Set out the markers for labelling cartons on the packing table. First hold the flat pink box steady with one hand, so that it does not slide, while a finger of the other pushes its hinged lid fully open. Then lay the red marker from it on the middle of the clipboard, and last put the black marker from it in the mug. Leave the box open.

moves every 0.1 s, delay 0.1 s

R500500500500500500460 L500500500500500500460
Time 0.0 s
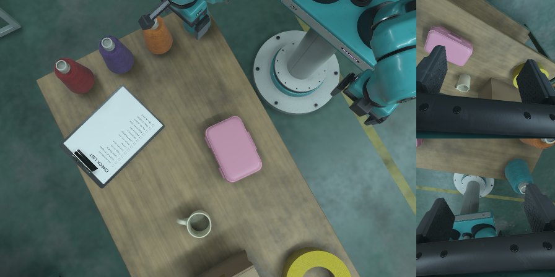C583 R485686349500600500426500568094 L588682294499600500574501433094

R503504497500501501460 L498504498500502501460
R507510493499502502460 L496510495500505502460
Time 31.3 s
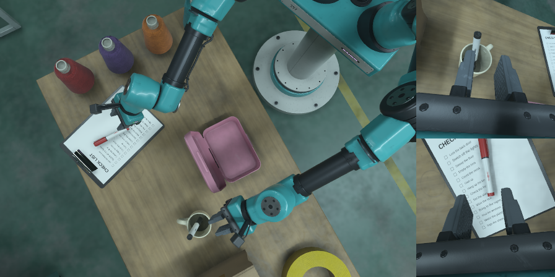C583 R428747295449582474455500589041 L505727216423553464449483584029

hold
hold
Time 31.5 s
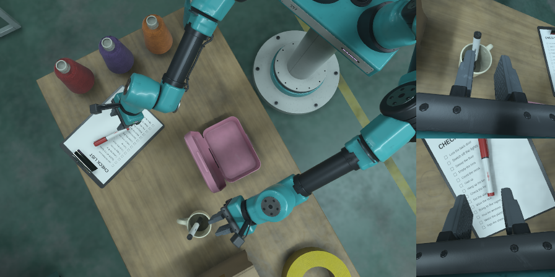C583 R428747295449582474455500589041 L505727216423553464449483584029

done
